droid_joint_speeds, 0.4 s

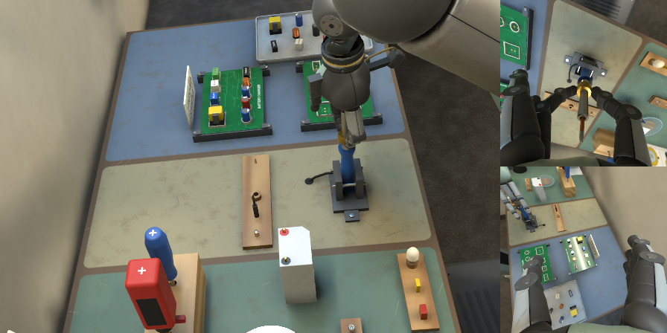R joints 20 99 5 104 -70 47 139, 476 -393 1139, 36 65 -67, 93 -33 17, 126, tips 0 -75 145, 23 74 147, 0 74 147, -23 74 147. L joints 132 9 -109 127 -53 25 132, 338 -22 966, 0 -4 -100, -20 98 -4, 18, tips 0 20 144, 23 -87 141, 0 -16 146, -23 -79 145. Torso joints 658. Camera 454 727 1692, 4 -70 -72, -99 8 -13

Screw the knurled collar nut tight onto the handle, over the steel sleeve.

[-0.01, 0.01, 0.01, 0.00, 0.01, 0.00, 0.00, 0.00, 0.000, 0.000, 0.000, 0.000, 0.000, 0.000, 0.000, 0.000, 0.000, 0.000, 0.000, 0.000, -0.01, -0.02, -0.05, 0.00, 0.04, -0.04, 0.00, 0.97, 0.000, 0.000, 0.000, 0.000, 0.000, 0.000, 0.000, 0.000, 0.000, 0.000, 0.000, 0.000, -0.001]
